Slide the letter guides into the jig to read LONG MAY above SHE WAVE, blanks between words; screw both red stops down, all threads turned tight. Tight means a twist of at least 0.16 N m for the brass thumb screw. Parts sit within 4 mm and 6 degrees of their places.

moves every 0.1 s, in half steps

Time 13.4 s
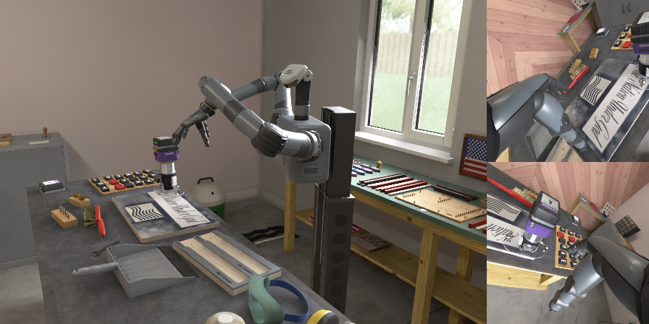C516 R440607752501600500401501484096t517487622i529606624m506607625r482607621e546544792 L449591640500600500599500515096t517513622i529394623m506393625r482393621e519572571

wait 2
Rr501490501
Rr504458495
Rr505437468
Rr503450449
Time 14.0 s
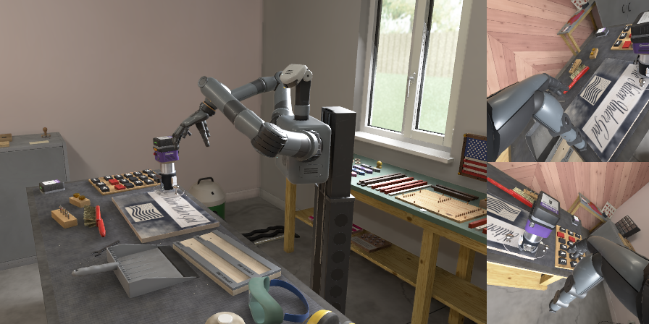C516 R440607752501600500401501484096t517487622i529606624m506607625r486561613e546544792 L449591640500600500599500515096t517513622i529394623m506393625r482393621e519572571

Rr501479455
hold
Rr500500493
Rr500500498
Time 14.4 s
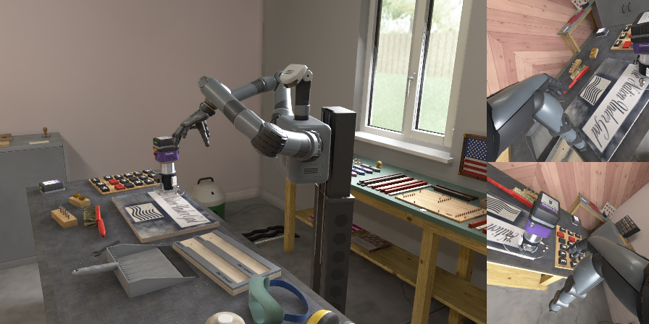C516 R440607752501600500401501484096t517487622i529606624m506607625r487540568e546544792 L449591640500600500599500515096t517513622i529394623m506393625r482393621e519572571

R501500503t500506502i499494501m500494500r500500499 L501500498
R500500507500502500500t500511502i499489501m500488500e501506506 L504500493500498500500
R498500528500508500500t500512501i499489500m500488500e506510509 L511500476500496500500
R497500555500514500500t500512500i499488500m500488500e514504504 L522500452500492500500
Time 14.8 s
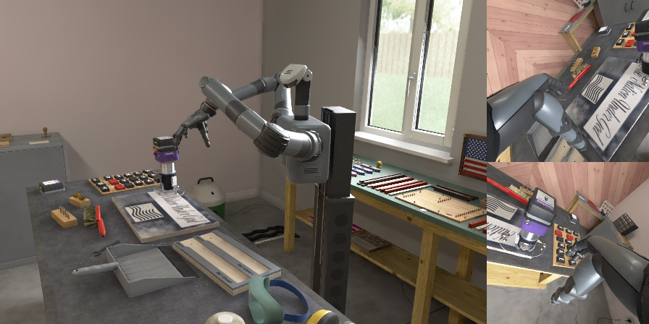C516 R440607756501600500401501488078t517499624i528593624m506595625r487540567e547545793 L451591636500600500599500517096t517513622i529394623m506393625r482393621e521572569

R495498583500520500500t500510500i499488500m500488500e519506503 L537500426500488500500
R494498607500524500500t500510500i499494500m500489500e518510505 L546498406500482500500
R492498620500528500500t500506500i500495500m500495500e515514510 L551498395500480500500
R492500624500530500500t500504500m500497500e510508507 L549498393500480500500
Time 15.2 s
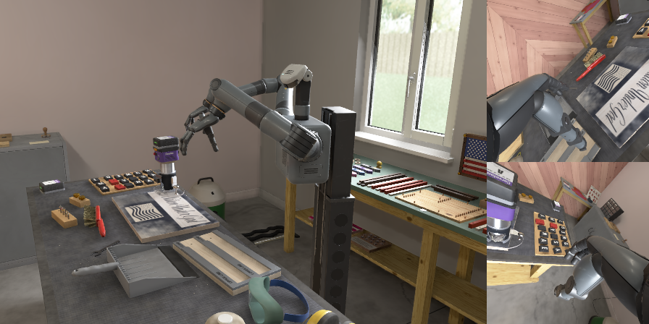C516 R438607776501600499400501503058t517509624i527585625m506583625r487540567e551547794 L459591619500600500596500528096t517513622i529394623m506393625r482393621e540570561

R492502624500530500500t500504500i500497500m500497500r500500499 L549500393498482499500
R492502624502530501500t501515499i499492500m500492499r500500497 L549500393498482499500
R490500623502530501500t500503500i500498500m500498500r500500499 L550498392500480500500
R490500623502530501500t499496500i500502500m500502500r500500501 L550498392500480500500
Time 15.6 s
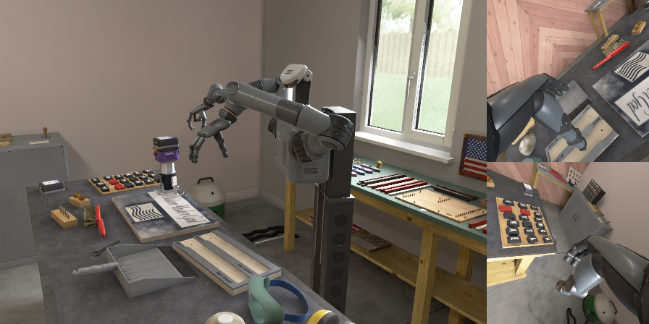C516 R436607806500600499404500528045t517517624i526579625m506579624r487540565e550548795 L471591593499600500590500543096t517513622i529394623m506393625r482393621e569563563

R491504626503530499500 L548498395500480500500
R491508626501530498500t500496500 L546498401500482500500
R490522620500530500500m500501500 L538500417500484500500e558490532
R490538613502528501500 L529500435498488499500
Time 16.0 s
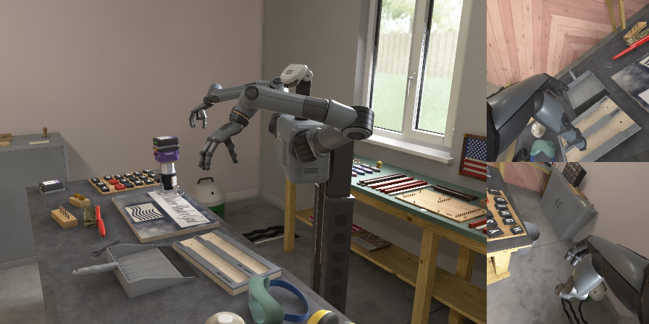C516 R434609829501600499411501546054t517512624i527582625m506582624r487540567e544552798 L479591575499600501585500553096t517513622i529394623m506393625r482393621e588558571

R489550596502524501500 L517500456498492499500
R492554574502518501500 L507500478
R495548547502512501500 L502500494
R497536522502506501500 L501500498
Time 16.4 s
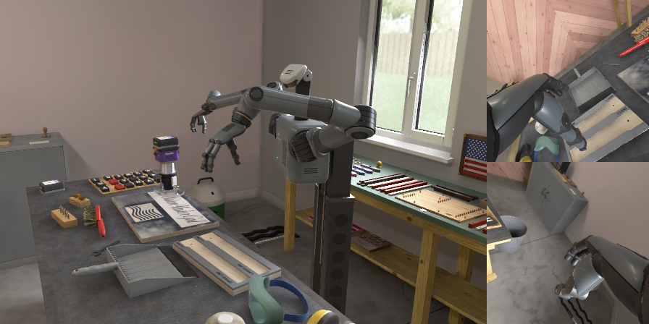C516 R433620846500600499419501558054t517512624i527582625m506582624r487540567e538558802 L481591569500600500583500555096t517513622i529394623m506393625r482393621e590558573

R498520506
hold
hold
hold
hold
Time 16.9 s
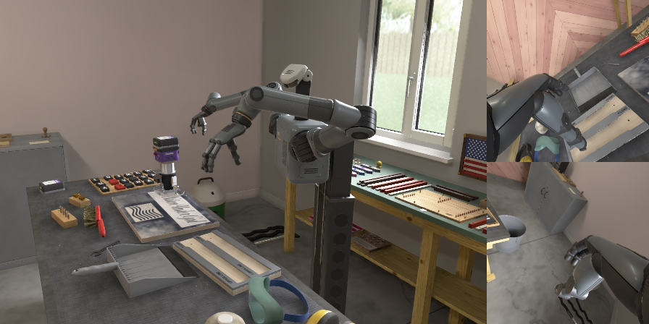C516 R433622846500600500419500558054t517512624i527582625m506582624r487540567e537559802 L481591569500600500583500555096t517513622i529394623m506393625r482393621e590557573

B500500496
B500500484
B500500468
R503500502 L498500503 B500500451
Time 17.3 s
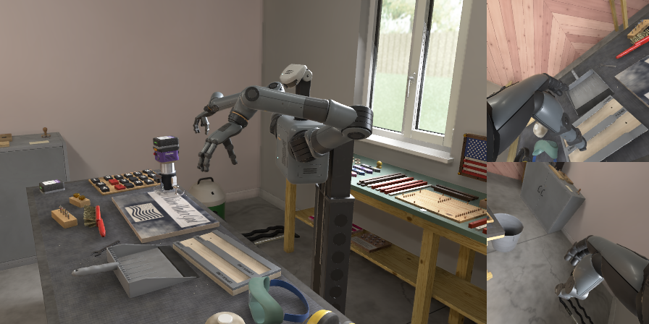C516 R439622852500600500421500562054t517512624i527582625m506582624r487540567e542559803 L477591572500600500585500552096t517513622i529394623m506393625r482393621e586557572

R504502505 B500500440
R504502505 B500500432
R502500504500502500500 B500500428
B500500427
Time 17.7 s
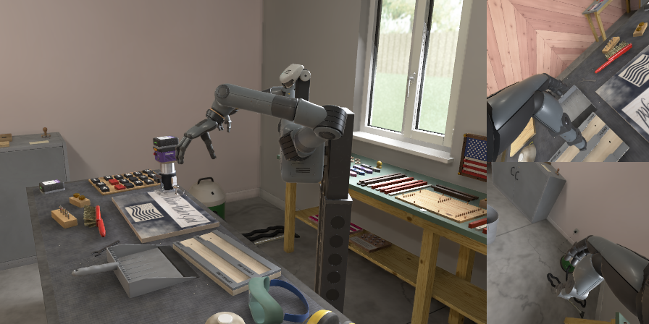C516 R474622875500600500435500576054t517512624i527582625m506582624r487540567e565558807 L456591593500600500594500535096t517513622i529394623m506393625r482393621e563558572

L500500500 B500500431
B500500438
B500500447
R499500497 L501500498 B500500460
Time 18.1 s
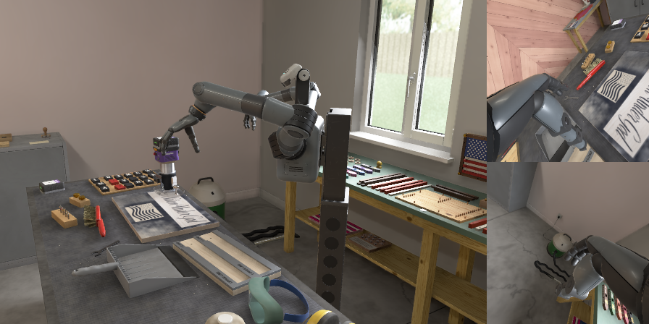C516 R508622889500600500449500586054t517512624i527582625m506582624r487540567e588558806 L442591615500600500598500518096t517513622i529394623m506393625r482393621e541558575

R498498496 L502500497 B500500476
R497498498 B501500492
R495498497500498500500 L501500496 B509500500
B523500502
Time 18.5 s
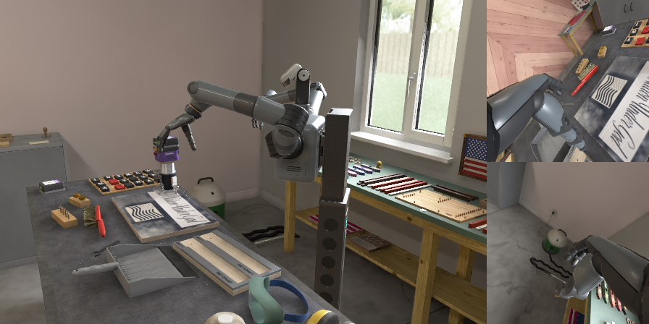C516 R520622892499600500454500589054t517512624i527582625m506582624r487540567e592558805 L438591623499600500599501512096t517513622i529394623m506393625r482393621e536557577

L493502500 B539500501
R487508506 B550500500
B556500499
B557500499
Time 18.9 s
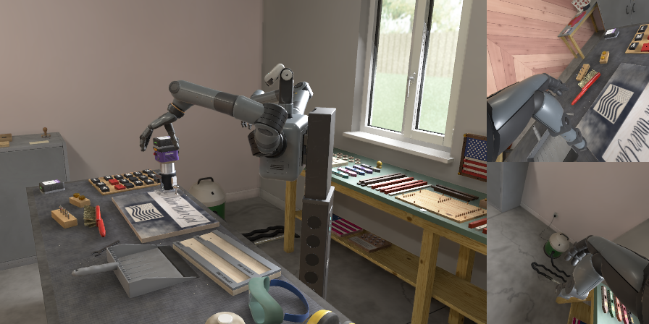C516 R499622898500600500454500589054t517512624i527582625m506582624r487540567e573559812 L418591629500600500599500512096t517513622i529394623m506393625r482393621e518557583

B553500499
B545500500
B532500500
B517500500
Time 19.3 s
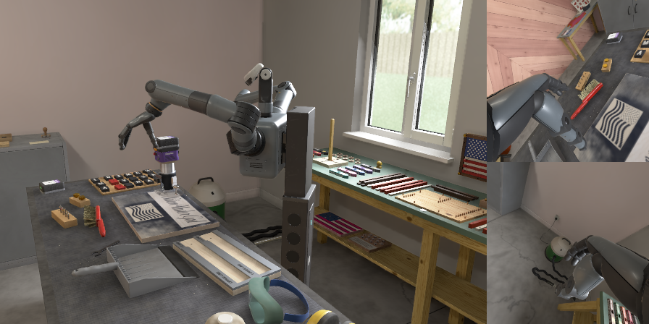C516 R480622905500600500454500589054t517512624i527582625m506582624r487540567e554559818 L399592635500600500599500512096t517513622i529394623m506393625r482393621e499557589

B505500502
L512496496 B500500509
B499500519
B499500529
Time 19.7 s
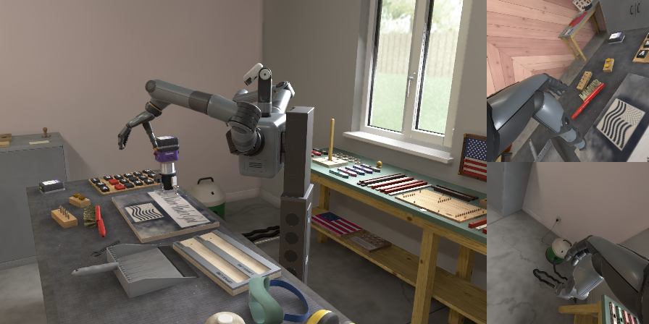C516 R476622904499600500452500588054t517512624i527582625m506582624r487540567e551558818 L401591632500600500599501514096t517513622i529394623m506393625r482393621e500557589

R491502499 L494504498 B500500538
R491500499 B501500546
B500500553
R501498498 L504498498500498500500 B500500559
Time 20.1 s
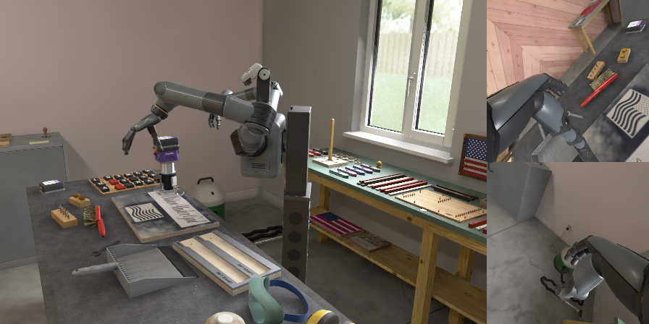C516 R453622896500600500442500582054t517512624i527582625m506582624r487540567e535559820 L408592618500600500597500525096t517513622i529394623m506393625r482393621e515557586

L504498498 B500500565
R499500497 B500500571
B500500577
B500500580
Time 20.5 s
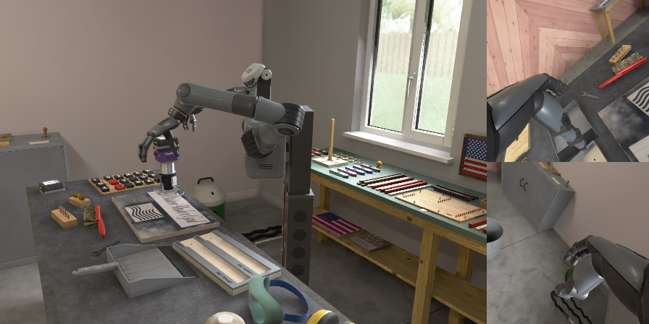C516 R410622873500600499426500567054t517512624i527582625m506582624r487540567e510559818 L430591592500600500588500547096t517513622i529394623m506393625r482393621e539557585

R500498500 L501500498 B500500582
B500500584
L503500499 B500500585
B500500584
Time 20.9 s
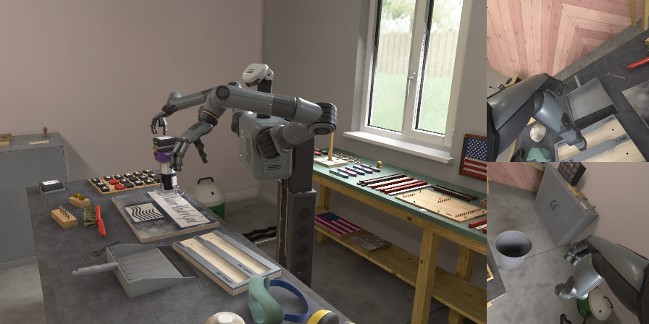C516 R372622838500600499412500547054t517512624i527582625m506582624r487540567e481559809 L459591570500600500574500567096t517513622i529394623m506393625r482393621e567557590

B500500582
B500500579
B500500575
B500500570
